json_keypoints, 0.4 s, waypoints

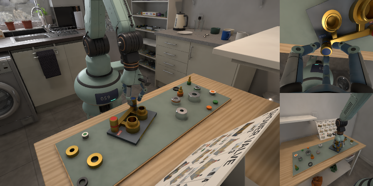R 351 40 78, 0 0 -100, -21 -98 0, 39, tips 0 -28 147, 24 14 146, -24 14 146. Base. Camera 901 -203 469, -77 39 -51, 46 89 -2
{"arm": {"points": [350.7, 40.2, 198.5, 356.9, 68.4, 78.4, 344.6, 11.0, 78.6], "thumb": [0.0, -27.5, 146.6], "index": [23.6, 13.7, 146.3], "middle": [-23.6, 13.5, 146.2]}, "base": [0.0, 0.0, 0.000]}

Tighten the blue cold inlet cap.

{"arm": {"points": [351.0, 39.3, 198.5, 330.2, 61.5, 78.6, 371.4, 17.9, 78.4], "thumb": [0.0, -28.2, 146.4], "index": [23.8, 13.3, 146.2], "middle": [-24.4, 13.5, 146.2]}, "base": [0.1, 0.0, 0.000]}
